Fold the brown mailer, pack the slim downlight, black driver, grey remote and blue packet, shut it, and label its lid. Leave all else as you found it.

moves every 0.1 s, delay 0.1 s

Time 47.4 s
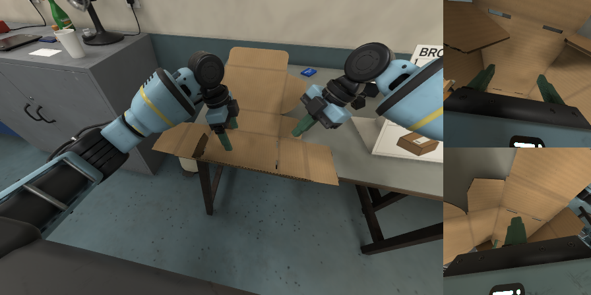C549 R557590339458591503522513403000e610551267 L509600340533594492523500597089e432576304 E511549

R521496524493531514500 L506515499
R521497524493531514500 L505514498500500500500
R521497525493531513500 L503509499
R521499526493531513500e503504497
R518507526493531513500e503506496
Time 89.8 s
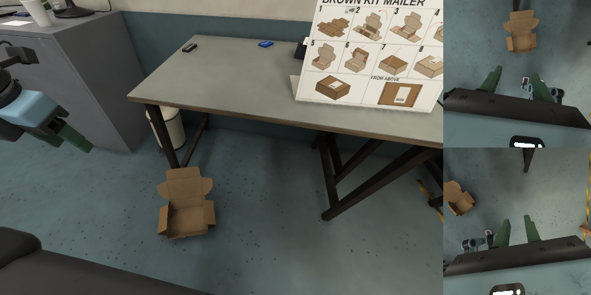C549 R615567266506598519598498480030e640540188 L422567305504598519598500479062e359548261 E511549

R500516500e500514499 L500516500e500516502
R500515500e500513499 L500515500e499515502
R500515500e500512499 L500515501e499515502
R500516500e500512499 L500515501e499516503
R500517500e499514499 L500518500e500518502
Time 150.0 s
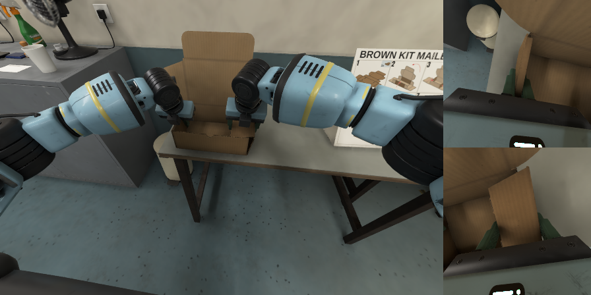C547 R519597361502593536599503486072e574542289 L465600373507589545599500486009e404558300 E508547

R522520509504503495500
hold
hold
hold
R520518507499505494490
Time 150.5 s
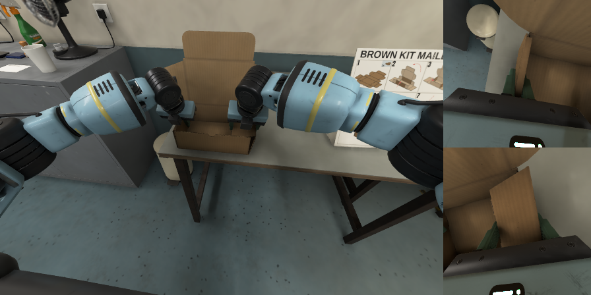C547 R519598362500591542599505488070e577543288 L466600373506589545599500486009e404558299 E508547

hold
hold
R520516506494505493530
R520514505490506491500
R514511504
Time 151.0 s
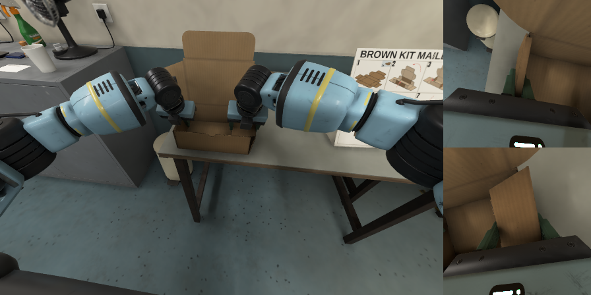C547 R522600362504593537599501486091e574543288 L466600373506589545599500486009e404558299 E508547

R502503501498502498506
R499494497501501511500
R499487496503501525500
R503482497505500535500e560513483
R504480499506500540500e560523477
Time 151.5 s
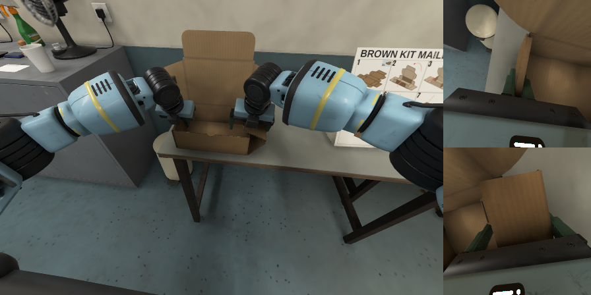C547 R523597361486592536596521483104e587546284 L466600372507589545599500485009e403558298 E508547

R506480499507500543500e556533472
R508483499507500541478e546538470
R509492500505500529500
R506499501503500516463
R500503501501500508500
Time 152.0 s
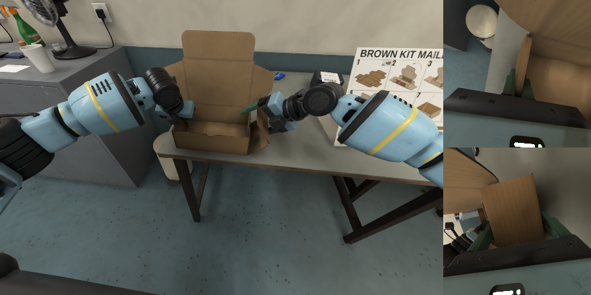C547 R527590360436562545565575489083e607562272 L465600373507589545599500485009e403558298 E508547

R496502501
R494501501
hold
hold
R495499501501500502533
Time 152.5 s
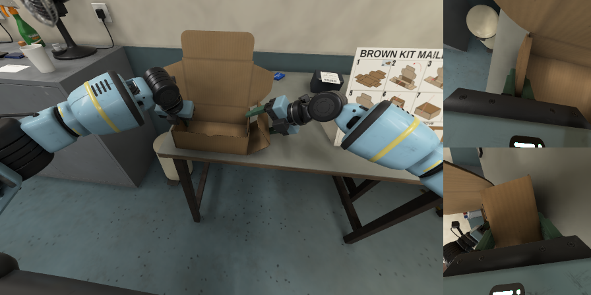C547 R528592360435561545563577489076e607563272 L465600373507589545599500485009e403558298 E508547

hold
R496500501500500502500
hold
hold
hold
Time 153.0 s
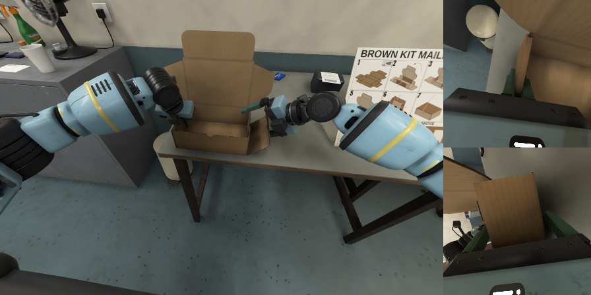C547 R527591360434559546562578489109e607563272 L465600373507589545599500485009e403558298 E508547

R500499500500500501500
R499494496501498504500
R497488492502496506500
R492486495501497505500
R486487500
